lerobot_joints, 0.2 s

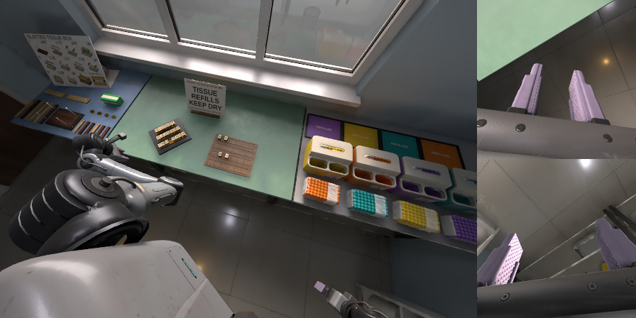R joints 8 71 -40 118 -71 -31 121, 280 -369 887, 0 0 -100, 0 100 0, 94. L joints 14 8 112 104 -49 -98 102, 33 690 935, 8 23 -97, -21 -95 -25, 36. Torso joints 543. Base. Head 45 66. Camera 202 42 1652, 29 29 -91, 71 -71 0
{"right_j1.pos": 8.4, "right_j2.pos": 70.8, "right_j3.pos": -40.4, "right_j4.pos": 117.9, "right_j5.pos": -70.6, "right_j6.pos": -31.3, "right_j7.pos": 120.8, "right_grip.pos": 100, "left_j1.pos": 13.9, "left_j2.pos": 8.1, "left_j3.pos": 112.2, "left_j4.pos": 104.0, "left_j5.pos": -49.5, "left_j6.pos": -98.2, "left_j7.pos": 101.8, "left_grip.pos": 38, "t1.pos": 542.5, "forward.pos": 0.0, "left.pos": 0.0, "turn_left.pos": 0.0, "pan.pos": 45.0, "tilt.pos": 66.0}

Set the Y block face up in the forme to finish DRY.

{"done": true}
